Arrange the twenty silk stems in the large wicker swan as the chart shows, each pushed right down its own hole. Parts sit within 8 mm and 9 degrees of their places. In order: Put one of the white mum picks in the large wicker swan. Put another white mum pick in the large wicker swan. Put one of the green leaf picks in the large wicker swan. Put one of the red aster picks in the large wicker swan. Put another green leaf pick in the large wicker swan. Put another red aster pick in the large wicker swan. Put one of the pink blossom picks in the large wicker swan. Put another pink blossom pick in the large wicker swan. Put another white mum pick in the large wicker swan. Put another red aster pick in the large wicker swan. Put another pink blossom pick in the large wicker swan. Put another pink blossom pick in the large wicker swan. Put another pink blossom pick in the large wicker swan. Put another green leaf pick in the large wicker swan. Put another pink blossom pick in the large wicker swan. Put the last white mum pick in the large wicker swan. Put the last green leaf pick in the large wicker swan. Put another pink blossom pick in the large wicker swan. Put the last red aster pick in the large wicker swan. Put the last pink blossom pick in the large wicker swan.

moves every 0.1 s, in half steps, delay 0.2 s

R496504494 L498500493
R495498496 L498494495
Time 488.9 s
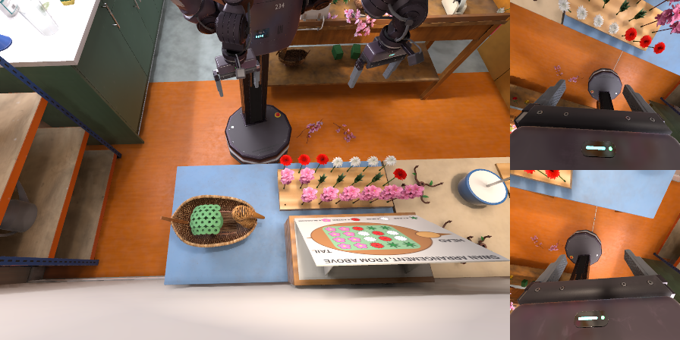C567 R486655385499600500404499470110e423586426 L588645382500600499404499471110e580585454

R503486503e506482506 L504486501e523480525
R508474507e505470504 L511476506e522468523
R509466505e503460503 L511466504e519460518
R503460499e504454506 L503460499e510456512
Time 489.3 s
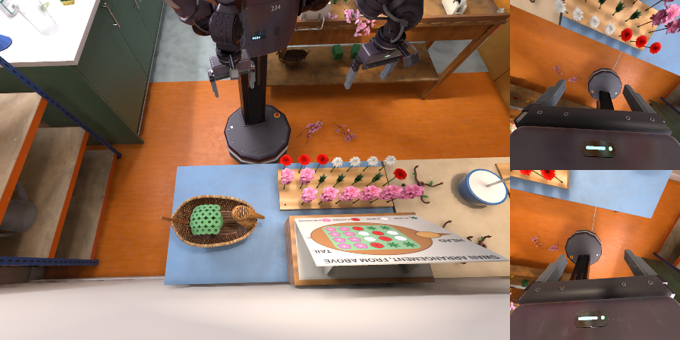C567 R483654384500600500404500471110e421585427 L585643381500600499404500472110e579584455

R495454492e505452508 L495452490e500454511
R490460488e504454508 L490456486e506454513
R488468485e504454506 L489462483e516454519
R492468488e506454507 L494464487e525452524
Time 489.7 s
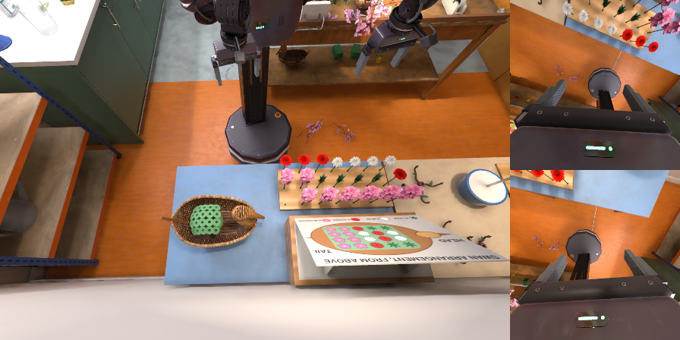C567 R487643386499600499405499470110e423577427 L589633384499600499404499471110e579575455

R498462493e505452508 L499460491e526450529
R503462497e505452508 L504460495e529450530
R503462499e505452508 L503460497e529450530
R501460498e505452508 L503458497e526450529
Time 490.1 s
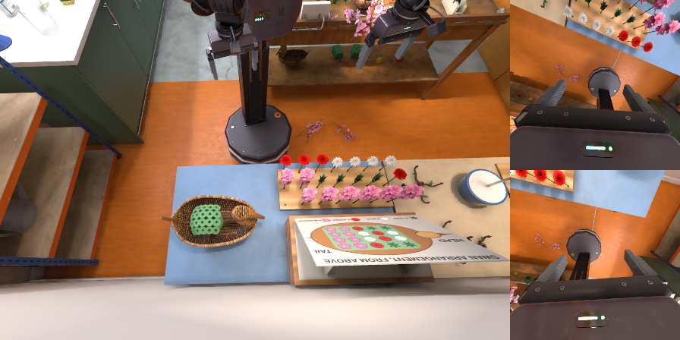C567 R485635384500600500404500471110e423568427 L587624382500600499404500471110e577567453

R499462497e504454508 L502460494e526450527
R498464495e504454508 L498462493e526452527
R498464495e504454508 L499462491e526452527
R498464493e504454508 L499462491e528450527
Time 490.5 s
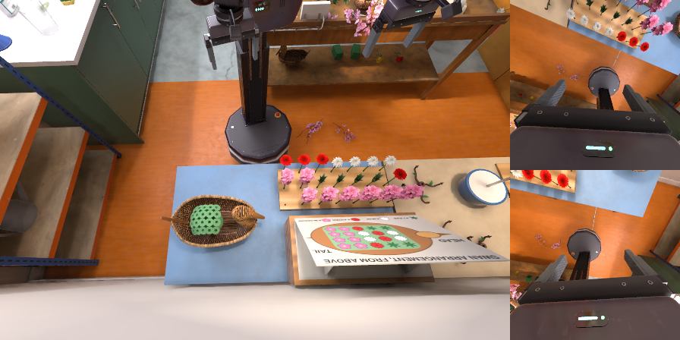C567 R486626385499600499404499470110e423559427 L588615383500600499404499471110e578558454

R498464495e504452508 L500460494e529450530
R498462495e505452508 L500458494e528450529
R500462496e505454508 L500460494e528450529
R500464496e504454508 L500462494e528450529
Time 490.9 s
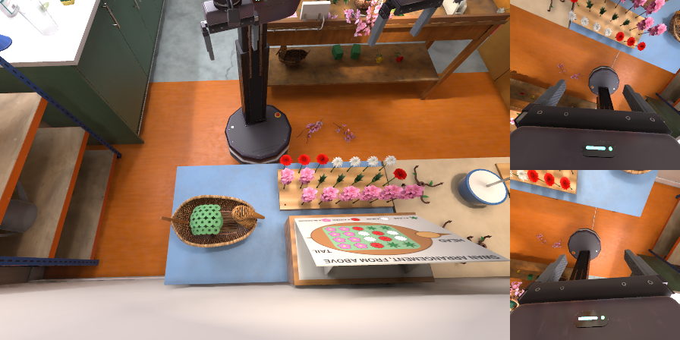C567 R485617385499600500404499470110e423550427 L588607382500600499404499471110e578549453

R500470496e502456505 L501466492e535452532
R498480495e500462504 L501476492e541458532
R498492495e502476505 Le538472531
L500498494
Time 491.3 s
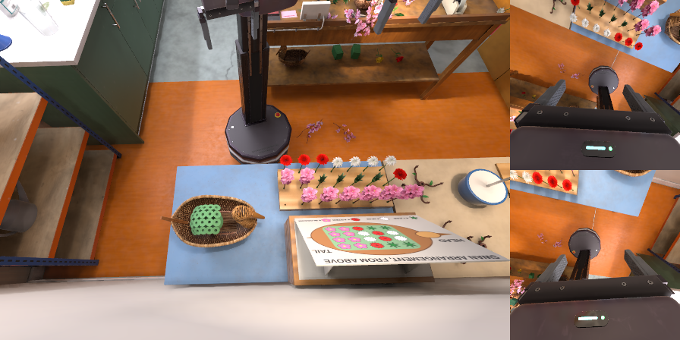C567 R486609385499600500404499471110e423542427 L588599382500600499404499471110e578541453

hold
hold
R500500496
hold
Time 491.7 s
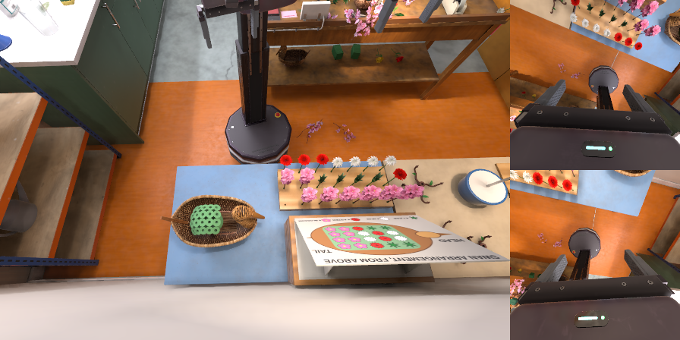C567 R485609385499600500404499471110e423540426 L588598382500600499404499471110e580538454

B502499498
B506494488
B512488476
B518481464
B523475451
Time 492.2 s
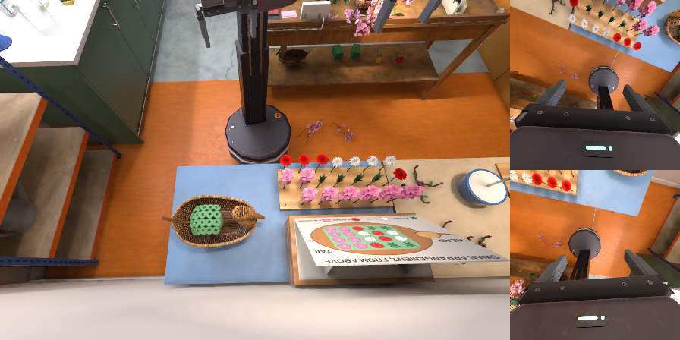C567 R484609384499600499404499472110e421540426 L586598380499600499404499473110e578538451

B526468439
L506492524 B528464432
B529462428
B531461425
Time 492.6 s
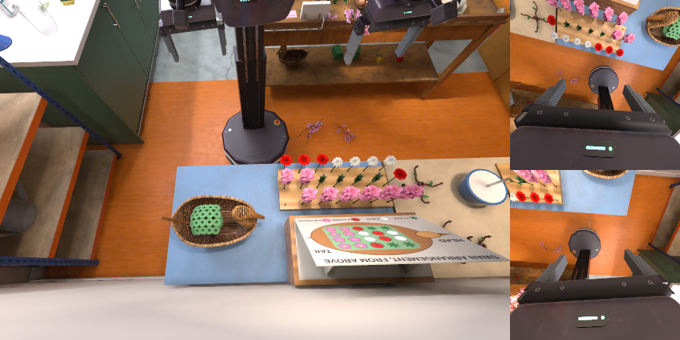C567 R462610372499600501401500485110e407539427 L563599354500600500401500486110e569537433

B533460423
B534461423
B533463426
B531466432
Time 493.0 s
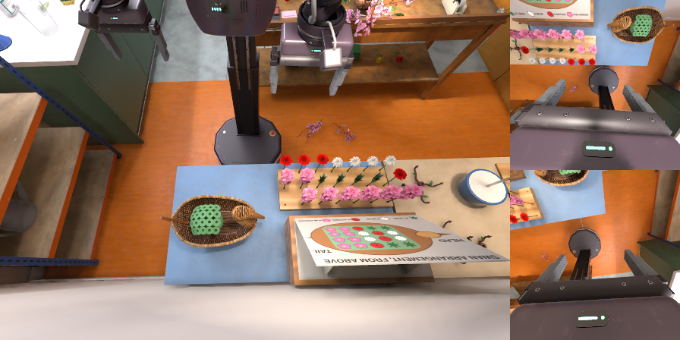C567 R425609370499600500400499508110e382539433 L519598330499600499400499509110e543537403

B528469438
B524471442
B519470449
B513477467
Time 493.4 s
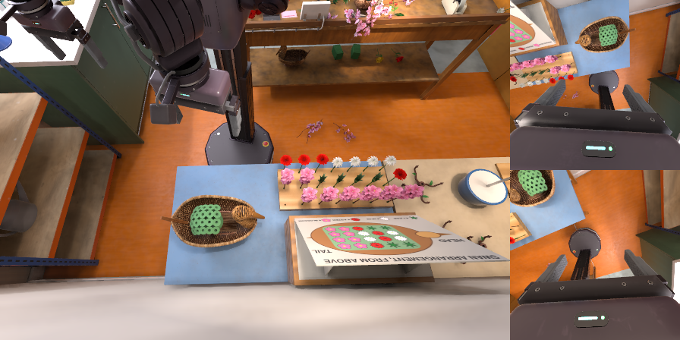C567 R388609371501600500404501528110e363539441 L472597313501600499404501528110e515537379

B509491484
B504502496
hold
hold
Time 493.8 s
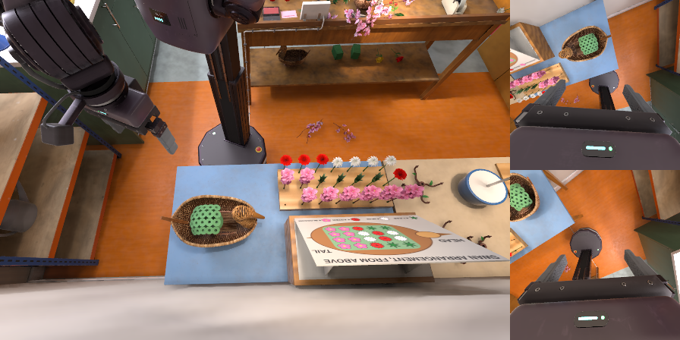C567 R370610372500600501408499539110e351538446 L447601304499600501408499539110e493538368

hold
hold
hold
hold
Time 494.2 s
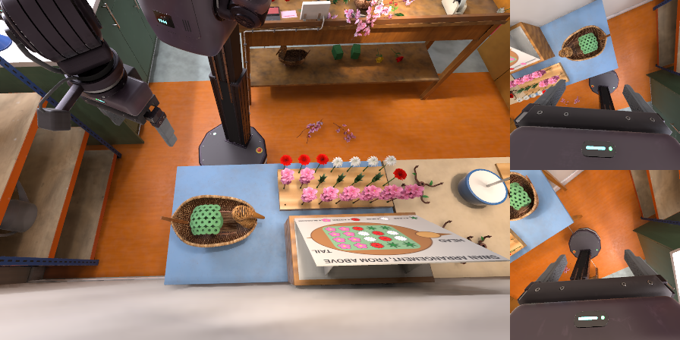C567 R371608379499600499408500539110e350539452 L447597311499600498408500540110e495536370

hold
hold
hold
R504496516 L504494518 E501500
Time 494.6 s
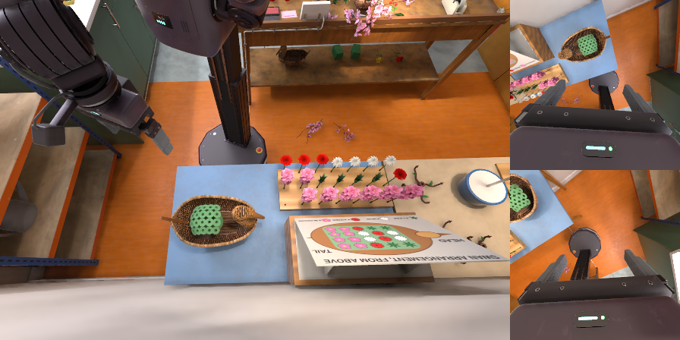C567 R369610374500600501408499539110e350539449 L445600305500600500408500540110e492537369

E514501
E541502
E574503
E601504
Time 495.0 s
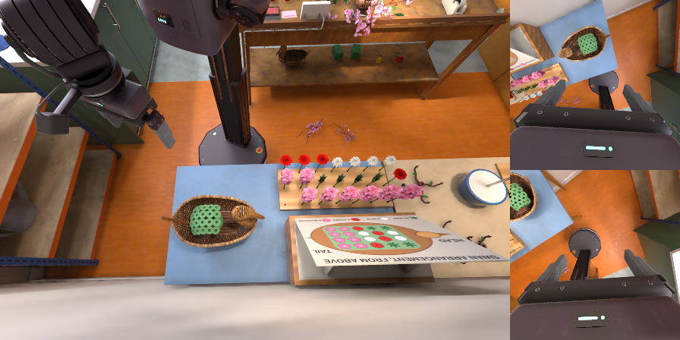C567 R370609377499600500408499539110e350539450 L446598309499600499408500540110e493537369

E614504
R505496510 E608504
E584504
hold
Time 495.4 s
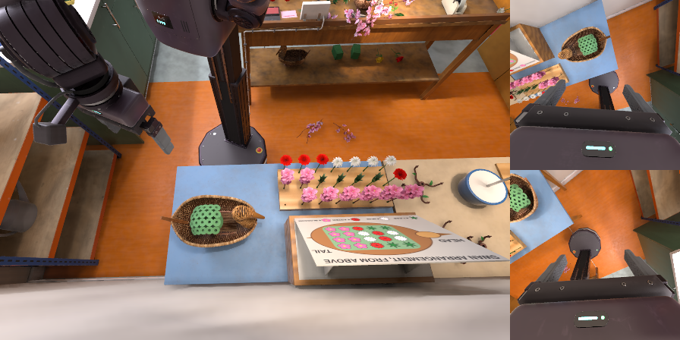C567 R369610375500600500408499539110e350539450 L446599306500600500408500540110e493537369

hold
hold
hold
hold
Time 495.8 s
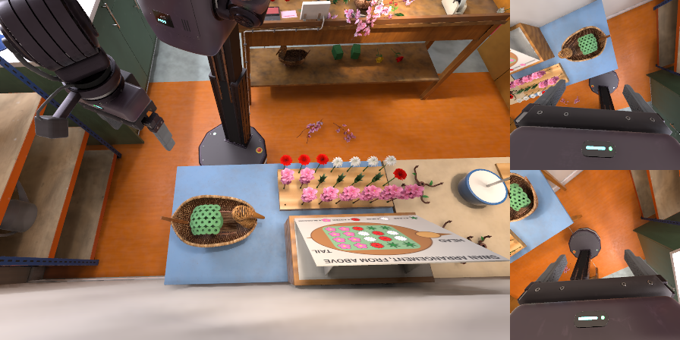C567 R370609376499600500408500539110e350539450 L446599308499600499408500540110e493537369

hold
hold
hold
L499504504
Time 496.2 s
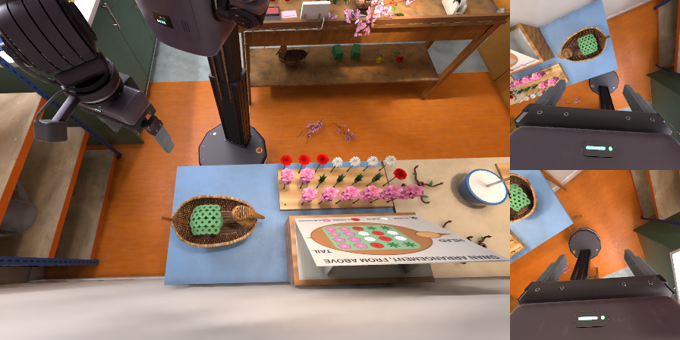C567 R369609375500600500408499539110e350539450 L446599307499600500408500540110e493537369

L497512503503504499500
L494524504503506499500
L489534507504510499500
L483544511505512498500e493524470
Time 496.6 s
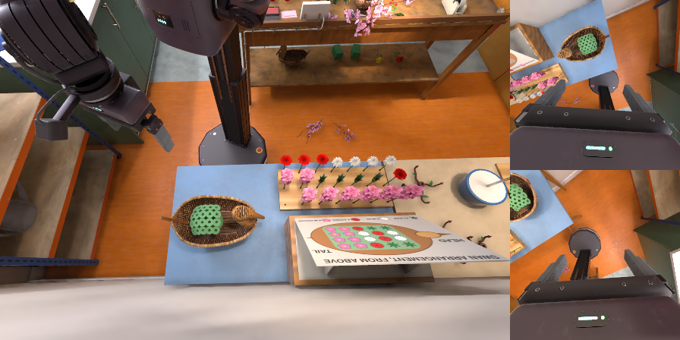C567 R370609376499600500408499539110e350539450 L446600308500600500409500541110e493537368

L480552516505516498500e495530465
L477560517506518500500e498532461
L474566521508520503500e500538458
L468570525508522503500e501544454
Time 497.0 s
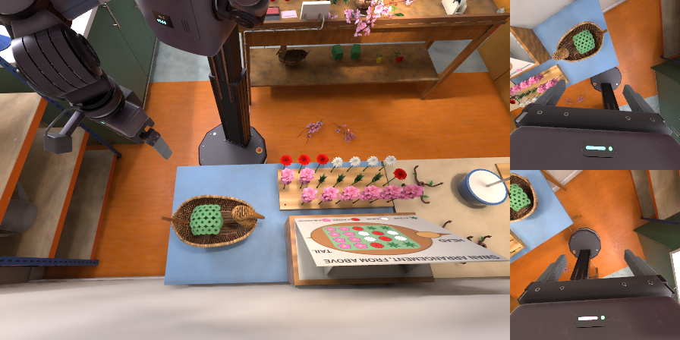C567 R369609376499600500408499539110e350539450 L442610309502600504413500549110e493542363

L464572530507524504500e504550453
L460572535506526508500e507556454
L458570536504524512500e511562455
L457564538501522515500e513566456
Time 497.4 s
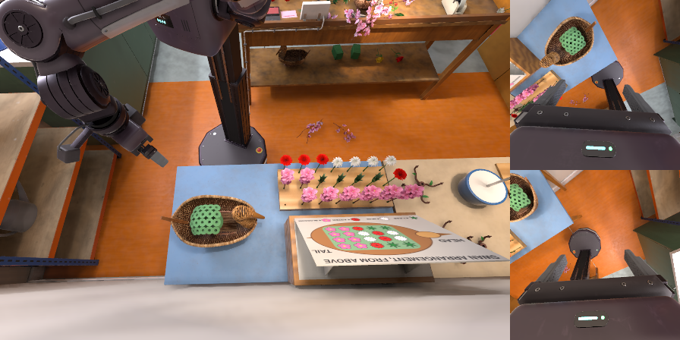C567 R369609375499600500408499539110e350539450 L434625314501600509423495563110e495550353

L455558539500522519500e517572457
L453550539499520523500e520578460
L453538532497516527500e523584464
L455528525496512530500e528588469
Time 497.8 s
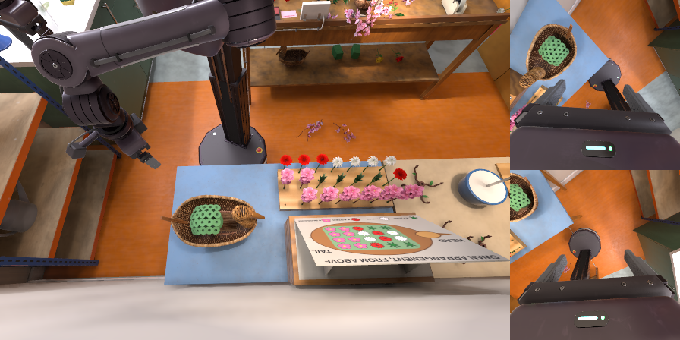C567 R369609376500600500408500539110e350539450 L424640322492599511436486576110e498565344

L459518515493506532500e533586478
L466506507489500532500e537586485
L474496495486494533500e541586493
L484492484487490531500e543584498
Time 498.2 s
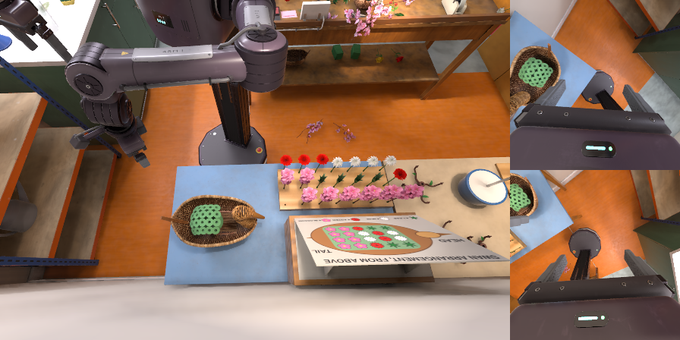C567 R369609375500600500408500539110e350539450 L414646327472596509448477582110e505583337

Re503498492 L496490473486486529500e542582506
L507490467485482526500e540580512
L517494463484480522500e538578517
L528500463485480518500e539570522
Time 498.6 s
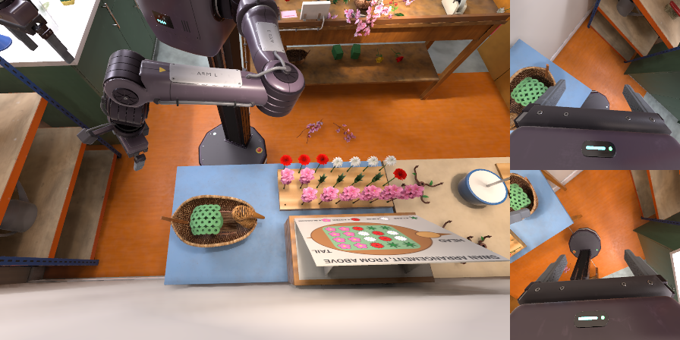C567 R370609376500600500408500539110e350539450 L410645323451587497448473581110e515601337

L535504466487480514500e540564526
L541508466485478512500e536560529
L547510468485478507500e534554531
L553512468486478504500e531548532
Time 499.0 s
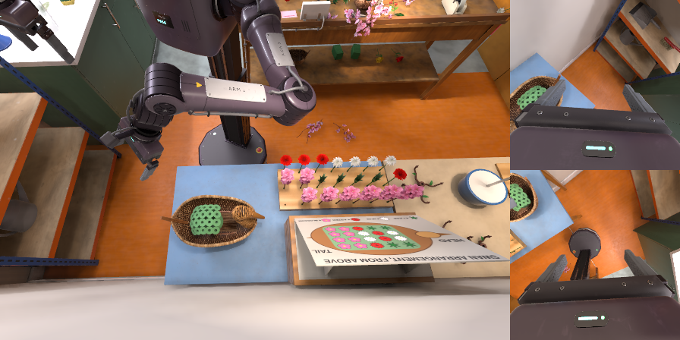C567 R370609375500600500408499539110e350539450 L415645315441578479439474575110e524617342

L558512467487478502500e531542534
L561512470487478500500e531538534
L562510473485478499500e526532534
L563508475486478497500e526530534
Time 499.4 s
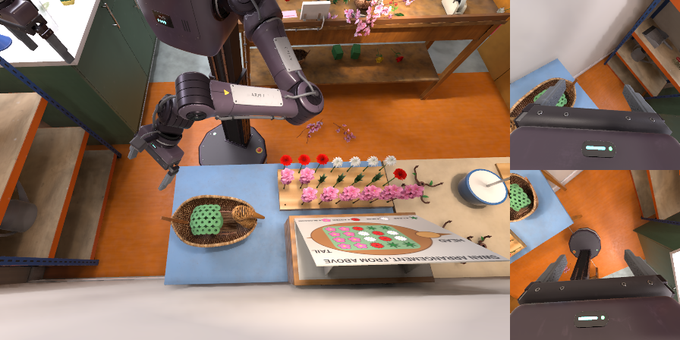C567 R370609375499600500408499539110e350539450 L427648307443572461428479566110e532627350

L565506478487480495500e525520532
L562504481487482494500e522518529
L556502483489482494500e519514525
L553502489489484494500e517510523
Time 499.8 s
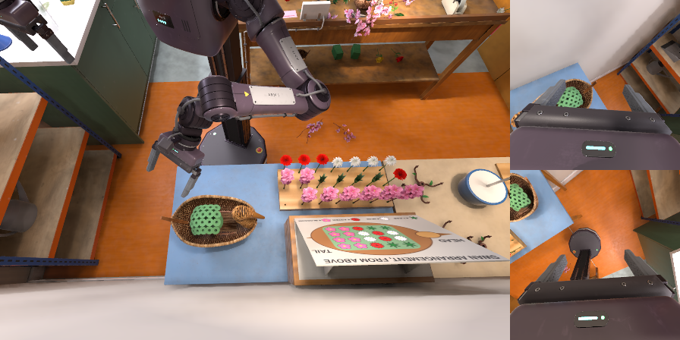C567 R370609375499600500408499539110e350539450 L441650301452569446418487556110e539633357

L548500491490486492500e515506518
L541500493492488493500e512506515
L533498497493490496500e508506513
L526498498495492496500e507506511
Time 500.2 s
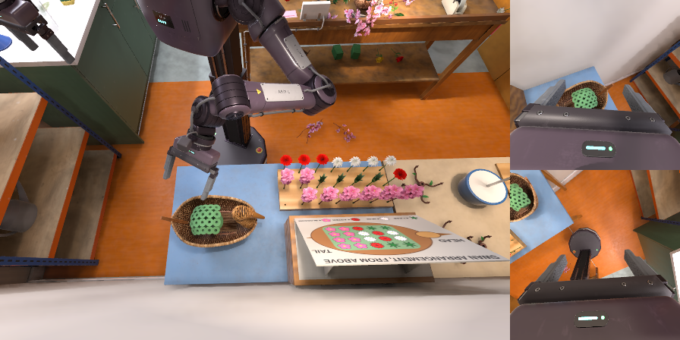C567 R370609375499600500408499539110e350539450 L453651297462566435411495546110e544635363

L520498498497494497500e502504507
L511498499e501504503
L503498503
L501498503498500499500
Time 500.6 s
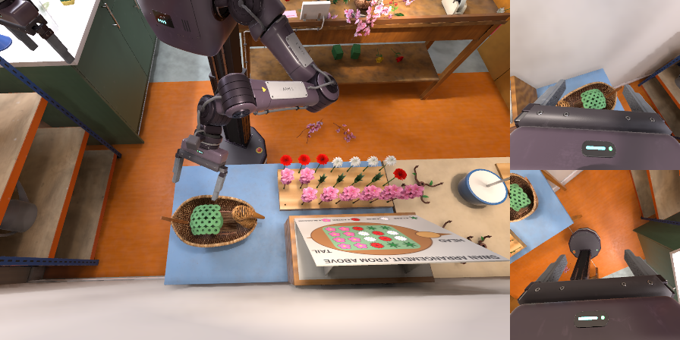C567 R370609375499600500408499539110e350539450 L459651296468565431409499541110e546636366

hold
hold
hold
hold
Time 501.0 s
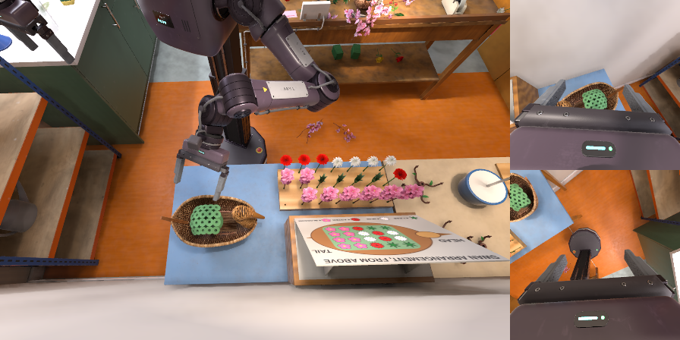C567 R370609375499600500408499539110e350539450 L460651296469564430409500541110e547636366

L501498504
L500496506
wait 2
L496526518508502507460
L490554535514504513460
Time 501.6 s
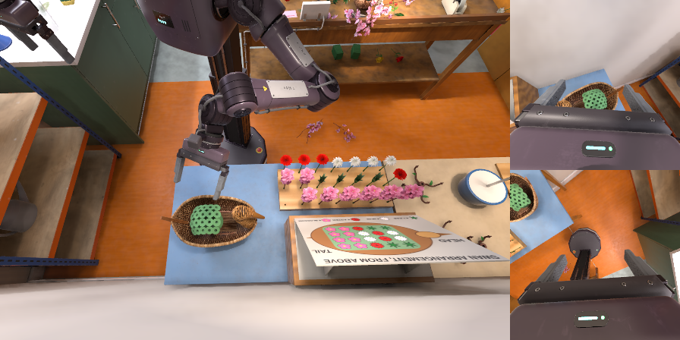C567 R370609375499600500408499539110e350539450 L460650296469564430409500541110e547636366

L489574551521504520460
L489584562524506523500
L489586568525508526500
L490584573524508527460
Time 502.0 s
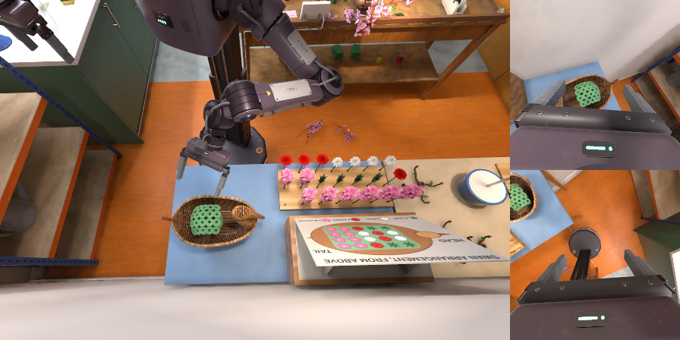C567 R370609375500600500408499539110e350539450 L458661302461568437410488542109e551637374

L492582578524506527460
L495576583523506527460
L498572586522508529473
L504568588519510530500
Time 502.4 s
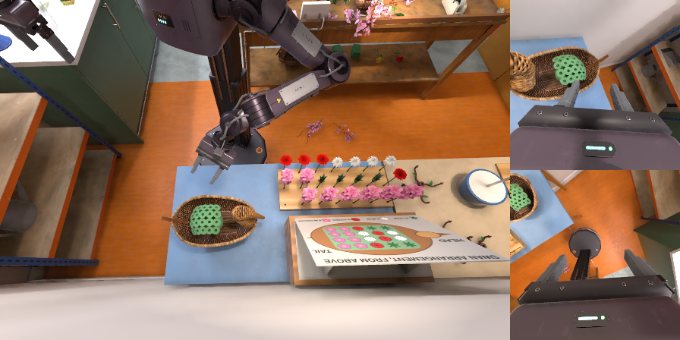C567 R370609375499600500408499539110e350539450 L456680318445569453417462542051e559639390

L512564587516508533500
L519564585514506534500
L531564576508506532500
L543562566500504530500
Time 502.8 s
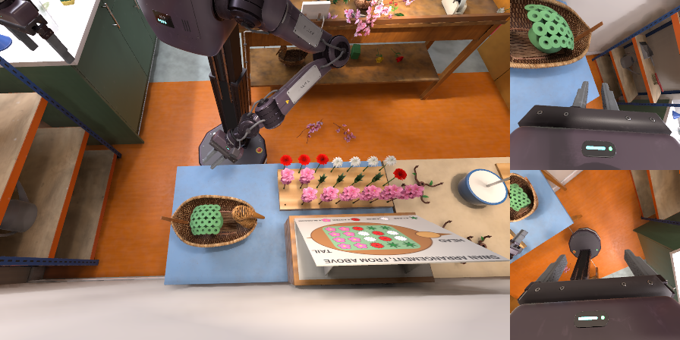C567 R370609375500600500408499539110e350539449 L457695336427560467432438539024e562639410

L559562550495500526500
L572560537492496518500
L582556526490492511500
L586554519487490506500
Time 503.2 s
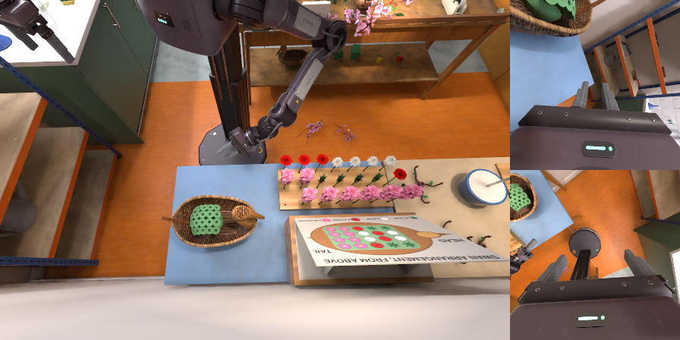C567 R370609376499600500408499539110e350539449 L467709350415542469448424540024e561638425

L590552514487488502500
L593550513488486498500
L597546512487486494500
L599542509488486492500
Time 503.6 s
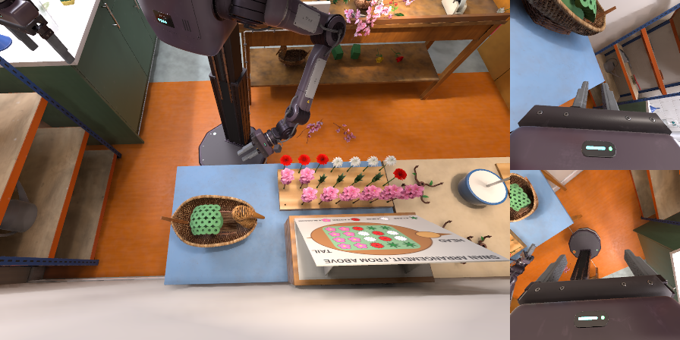C567 R370609375499600500408499539110e350539449 L486721354415534460449425543024e560637430

L601538507488486492500
L603532508487484489500
L606524507487484487500
L607520507488486485500
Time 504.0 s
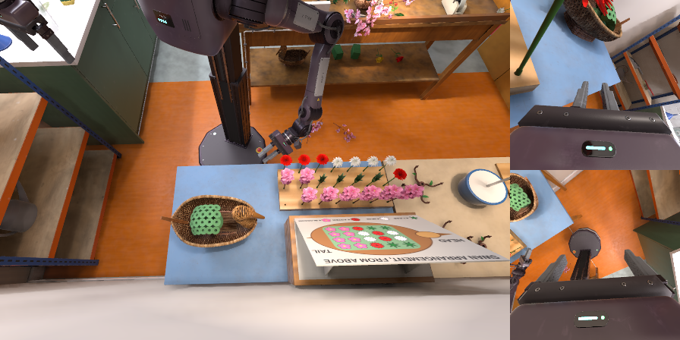C567 R370609375499600500408499539110e350539449 L508731356422534448441432544024e559637433

L608514506487486483500
L611506504488486481500
L610500506489486482500
L608494506490486480500
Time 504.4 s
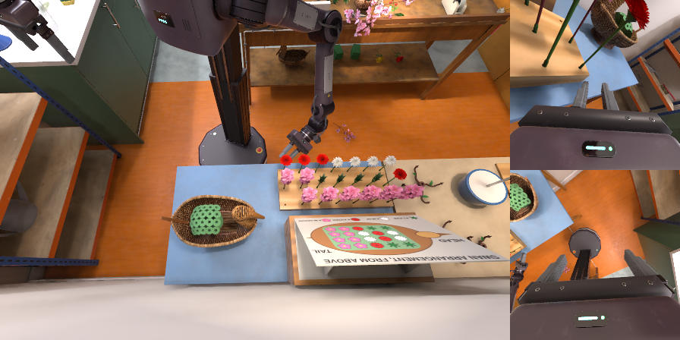C567 R370609375499600500408499539110e350539449 L532736357432537436430443543024e558637435

L609488504488486479500
L609484504489486477500
L608478506489486475500
L608474506489488475500
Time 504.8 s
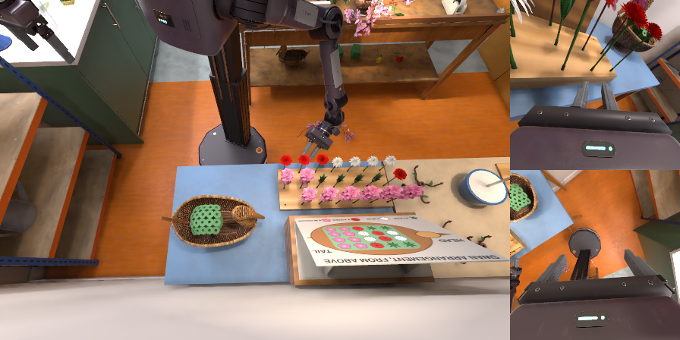C567 R370609375499600500408499539110e350539449 L556735358445541427418458539024e559635436

L607468503489488475500
L605462502490488473500
L598460504490488473500
L588460503491490476500
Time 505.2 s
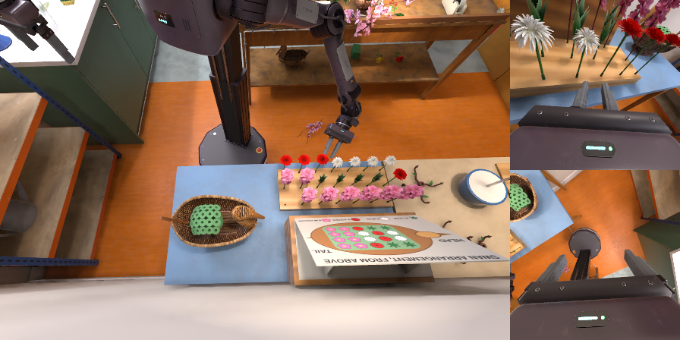C567 R370609375499600500408499539110e350539449 L580729358460544419408477533024e560633437

L569464503492492480500
L548472502494494485500
L525486502
L506494502499498497500
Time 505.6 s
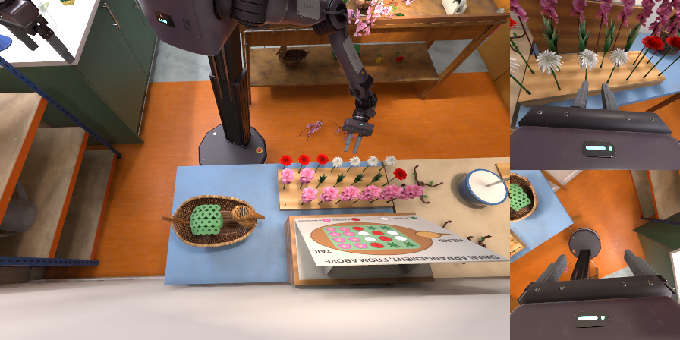C567 R370609375499600500408499539110e350539449 L600721359474544414404496527024e561631437

hold
hold
hold
hold
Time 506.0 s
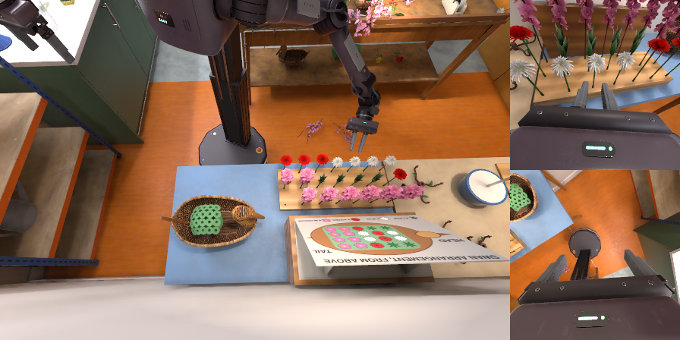C567 R370609375499600500408499539110e350539449 L603719359477544413403500526024e561630438

L493512478
L486524455498500499500
L483528445
L484528448497500501500
L486522455
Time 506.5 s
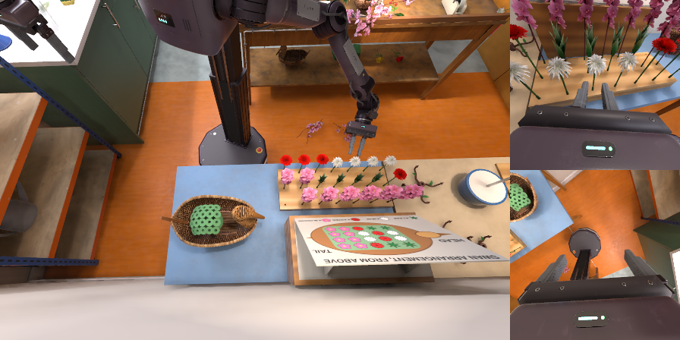C567 R370609376499600500408499539110e350539449 L602722354477543413403500526024e561633434

L489516464
L493508483
hold
L499498502
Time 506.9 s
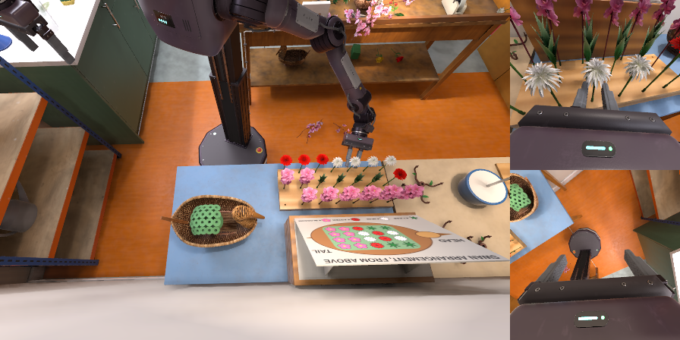C567 R370609375499600500408499539110e350539449 L599728343477542412403500526024e560639427

L499498502500500500476
hold
hold
hold
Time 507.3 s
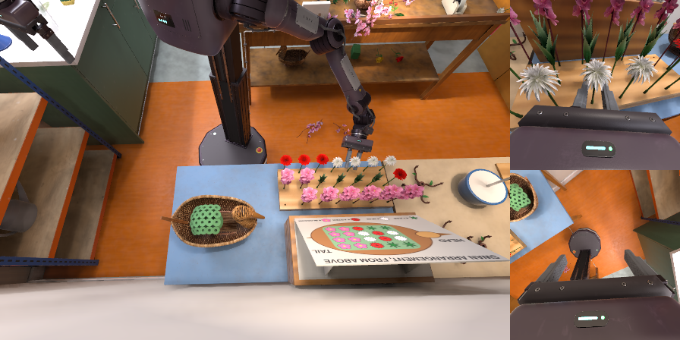C567 R370609376499600500408499539110e350539449 L599728342477542412403500526024e560639426

hold
hold
L496496505
L496482505
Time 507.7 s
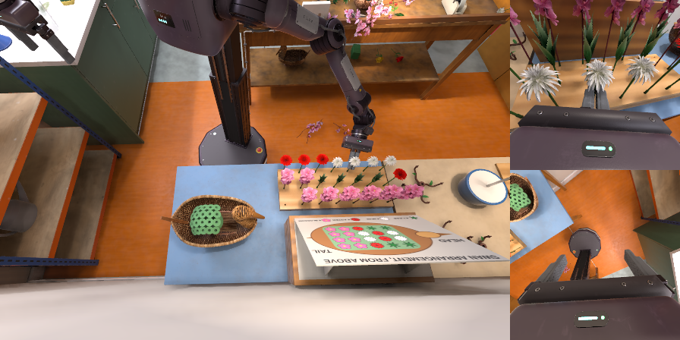C567 R370609375499600500408499539110e350539449 L599728342477543413403500526003e560639426

L496466505
L496450505
L497446503
L495462502
